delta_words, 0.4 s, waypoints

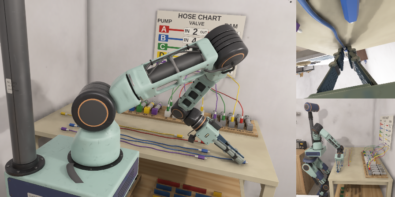R 372 474 825, 79 57 -23, 27 1 96, 13. Camera 1295, 2 31 95, 100 -7 0

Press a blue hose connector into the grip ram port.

R left 1 up 54 away 15 tipaway 10 cw 9 tipleft 6 close 12
